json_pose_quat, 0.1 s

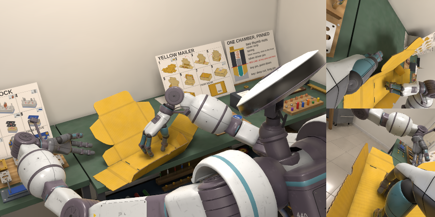R 777 56 903, 0 -1 -100, -2 100 -1, 40, tips 19 28 154, 30 88 154, 5 89 154. L 828 332 1013, -49 -87 8, -58 39 72, 35, tips 73 -128 91, 37 -177 119, 6 -189 125. Base. Camera -561 690 1849, 80 -40 -45, -47 -88 -5
{"right": {"position": [0.777, 0.056, 0.903], "rotation": [0.001, 0.008, -1.000, 0.003], "gripper": 0.040, "thumb": [0.019, 0.028, 0.154], "index": [0.030, 0.088, 0.154], "middle": [0.005, 0.089, 0.154]}, "left": {"position": [0.828, 0.332, 1.013], "rotation": [0.729, 0.543, -0.407, 0.093], "gripper": 0.035, "thumb": [0.073, -0.128, 0.091], "index": [0.037, -0.177, 0.119], "middle": [0.006, -0.189, 0.125]}, "base": [0.000, 0.000, 0.000]}

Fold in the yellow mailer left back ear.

{"right": {"position": [0.774, 0.056, 0.893], "rotation": [0.000, -0.043, -0.999, -0.002], "thumb": [0.021, 0.028, 0.154], "middle": [0.006, 0.088, 0.154]}, "left": {"position": [0.829, 0.332, 1.012], "rotation": [0.729, 0.543, -0.406, 0.092], "middle": [0.006, -0.189, 0.126]}}
